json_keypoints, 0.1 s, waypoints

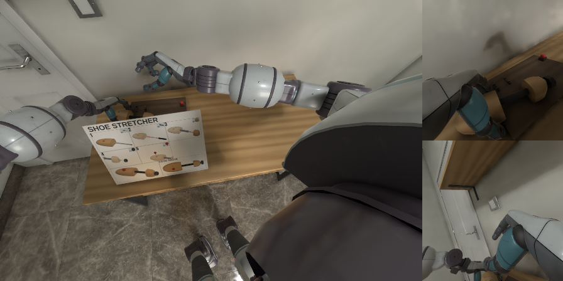R 686 -65 309, 29 86 -42, 89 -8 44, 32, tips 21 22 153, 22 94 155, 9 55 92. L 805 102 32, -17 -23 -96, -80 60 0, 88, tips 22 -4 153, 30 -112 155, 6 -112 155. Base. Camera 128 -32 749, 39 -23 -89, -51 -86 0
{"right": {"points": [651.8, -168.0, 359.4, 662.8, -62.7, 297.3, 709.5, -67.0, 320.2], "thumb": [21.2, 21.6, 153.3], "index": [21.6, 93.8, 154.7], "middle": [8.7, 54.6, 92.3]}, "left": {"points": [824.5, 129.5, 146.7, 761.5, 134.3, 31.4, 847.6, 69.8, 31.9], "thumb": [21.7, -4.0, 153.2], "index": [29.6, -111.8, 154.7], "middle": [5.6, -112.1, 154.6]}, "base": [0.0, 0.0, 0.000]}

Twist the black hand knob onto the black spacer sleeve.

{"right": {"points": [652.2, -167.9, 359.1, 663.2, -62.5, 296.9, 710.1, -66.9, 319.9], "thumb": [21.1, 21.8, 153.3], "index": [21.8, 93.5, 154.7], "middle": [8.7, 54.6, 91.5]}, "left": {"points": [820.7, 122.4, 147.5, 762.4, 133.7, 30.7, 846.8, 70.6, 30.0], "thumb": [21.7, -6.2, 153.2], "index": [29.6, -109.7, 154.7], "middle": [5.6, -110.0, 154.6]}}
